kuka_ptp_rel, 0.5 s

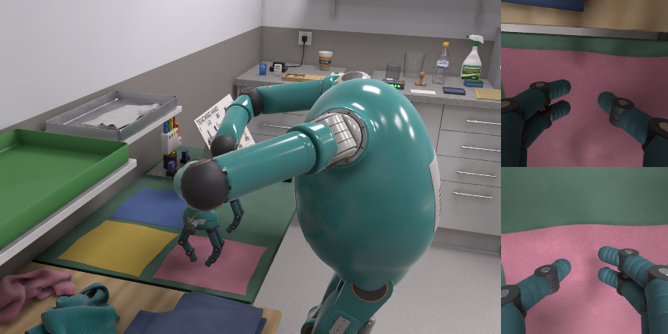R joints 91 21 -84 100 -102 80 97, 340 65 66, -1 0 -100, -100 -4 1, 26, tips 0 -22 145, 12 21 147, -12 21 147. L joints 66 76 -73 129 -104 75 71, 330 252 65, -3 -1 -100, 100 4 -4, 26, tips 0 22 146, 12 -21 147, -12 -21 146. Torso joints 469. Base. Camera -131 1350 776, 27 -89 -36, -95 -31 3

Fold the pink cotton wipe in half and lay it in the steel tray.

R: PTP_REL {A1 -3.22, A2 -2.38, A3 -2.89, A4 -3.94, A5 -3.08, A6 -2.48, A7 -0.75}
R: GRIP(26.6)
L: PTP_REL {A1 -3.79, A2 -2.92, A3 -1.97, A4 -3.59, A5 -5.15, A6 -2.74, A7 -0.56}
L: GRIP(26.4)
